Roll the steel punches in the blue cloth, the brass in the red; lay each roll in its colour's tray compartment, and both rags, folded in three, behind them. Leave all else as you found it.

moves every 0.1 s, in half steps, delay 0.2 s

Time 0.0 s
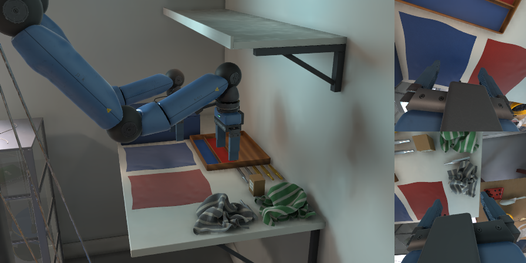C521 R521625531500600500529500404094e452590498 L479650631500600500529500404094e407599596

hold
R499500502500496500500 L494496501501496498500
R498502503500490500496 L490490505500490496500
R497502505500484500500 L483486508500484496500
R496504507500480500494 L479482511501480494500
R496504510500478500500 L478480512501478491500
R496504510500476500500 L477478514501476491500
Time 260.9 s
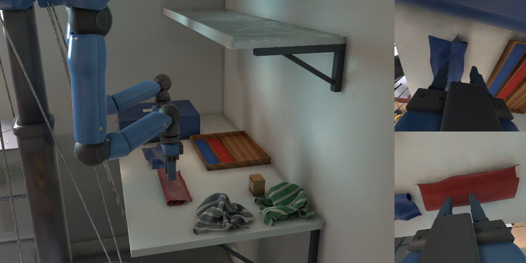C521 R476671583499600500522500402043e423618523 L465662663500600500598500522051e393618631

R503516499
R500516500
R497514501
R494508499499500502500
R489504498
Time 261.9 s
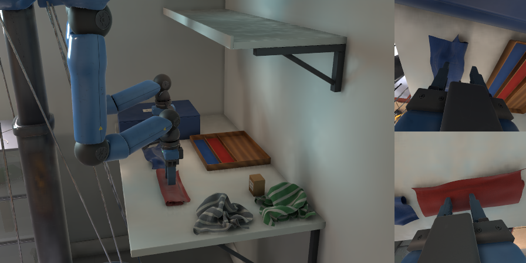C521 R474675582499600500521500402043e422618521 L465662663500600500598500522051e393618631

R474504493
R471504494
R469504493
R470506491501500503500
R472506492
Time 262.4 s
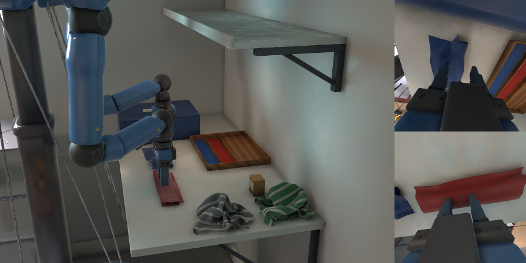C521 R466675581498600499521500402043e420617517 L465662663500600500598500522051e393618631

R474504493
R475504494
R475504494
R479504496499500502500
R482504496
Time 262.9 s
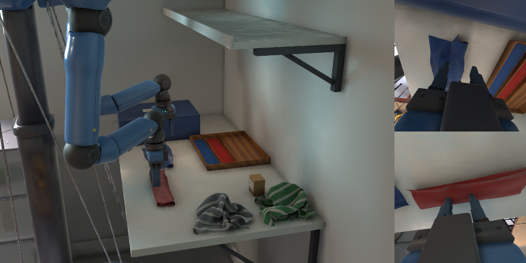C521 R460675579498600500521500402043e418616512 L465662663500600500598500522051e393618631

R486504496
hold
R497504498
hold
hold
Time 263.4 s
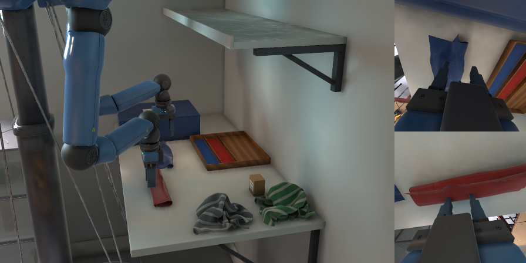C521 R457675579497600500521500402043e418615510 L465662663500600500598500522051e393618631

hold
R498496499498500503505
R497488498499500506509
R491488499499500506500
R483494497499500506513
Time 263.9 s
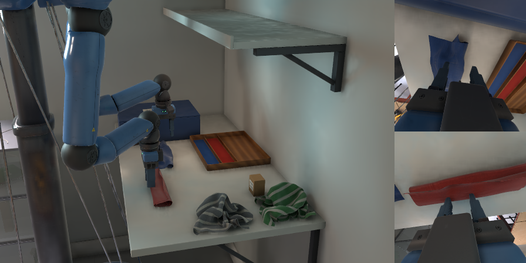C521 R457674578496600499521500402043e418615511 L465662663500600500598500522051e393618631

R482496496499500506500
R480498494499500506500 L500500500500500500503
R483504497500500504500
R489510498500500504504
R494514499
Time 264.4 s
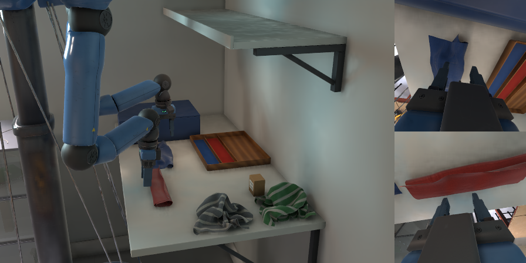C521 R452673577490600498521500402056e417615509 L465662663500600500598500522051e393618631

R496516500
R498518499
R502516501501500498500
R506510501500500496500
R511504502500500496500 L498500499500500500503
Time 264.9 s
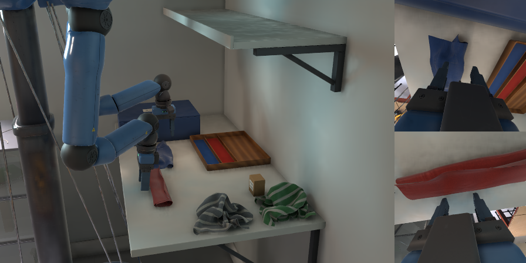C521 R451678577489599498521500402060e417615509 L465663663500600500598500522054e393618631

R514500504500500496500
R518500504501500494500 L500500500500500500504
R521500504
R523500505502500497503
R525500506501500494500
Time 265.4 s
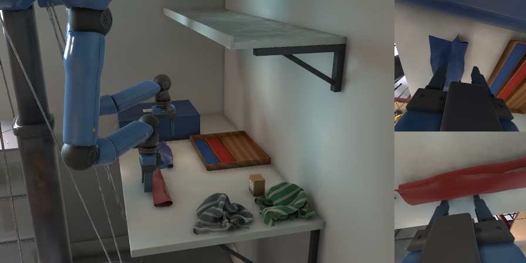C521 R454679578493600498521500402060e418615511 L465663663500600500598500522058e393618631

R527500505
R527500505500500496500
R525500506500500496500 L500498500500500500503
R520498506500500496500
R520498503 L500500500500500500504
